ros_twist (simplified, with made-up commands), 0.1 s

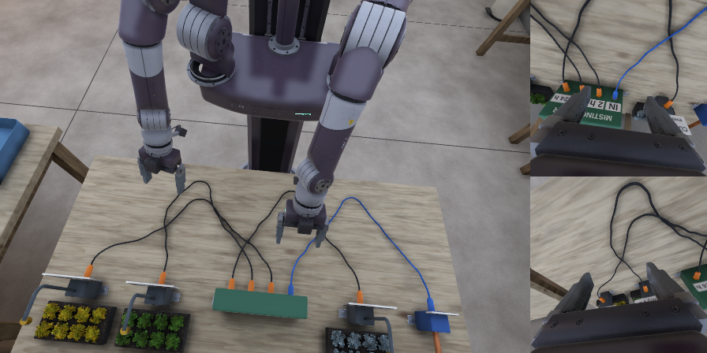R 328 -300 157, 34 -7 -94, 20 98 0, 94. L 449 94 163, 38 0 -92, -1 100 -1, 94. Base. Camera 646 -4 891, -45 -1 -89, -10 99 4

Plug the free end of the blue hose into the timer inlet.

finished: true
